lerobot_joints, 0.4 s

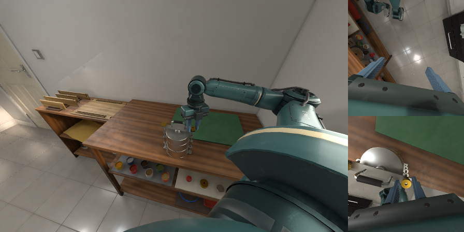R joints 71 81 -68 117 89 -95 -125, 369 -378 185, -2 -1 -100, -34 -94 1, 31. L joints -21 126 33 110 124 -85 36, 388 309 334, 0 0 -100, 0 100 0, 110. Torso joints 430. Base. Head -38 36. Camera 98 -54 554, 64 -50 -59, -61 -79 0
{"right_j1.pos": 71.5, "right_j2.pos": 81.0, "right_j3.pos": -68.4, "right_j4.pos": 116.6, "right_j5.pos": 89.2, "right_j6.pos": -95.2, "right_j7.pos": -125.1, "right_grip.pos": 28, "left_j1.pos": -21.4, "left_j2.pos": 126.4, "left_j3.pos": 33.3, "left_j4.pos": 110.5, "left_j5.pos": 123.9, "left_j6.pos": -84.6, "left_j7.pos": 36.2, "left_grip.pos": 100, "t1.pos": 430.2, "forward.pos": 0.0, "left.pos": 0.0, "turn_left.pos": 0.0, "pan.pos": -38.0, "tilt.pos": 35.9}

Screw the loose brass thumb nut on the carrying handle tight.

{"right_j1.pos": 70.2, "right_j2.pos": 81.3, "right_j3.pos": -67.0, "right_j4.pos": 117.0, "right_j5.pos": 88.9, "right_j6.pos": -94.9, "right_j7.pos": -162.7, "right_grip.pos": 0, "left_j1.pos": -21.4, "left_j2.pos": 126.4, "left_j3.pos": 33.3, "left_j4.pos": 110.5, "left_j5.pos": 123.9, "left_j6.pos": -84.6, "left_j7.pos": 36.2, "left_grip.pos": 100, "t1.pos": 430.2, "forward.pos": 0.1, "left.pos": -0.3, "turn_left.pos": 0.0, "pan.pos": -37.9, "tilt.pos": 35.9}
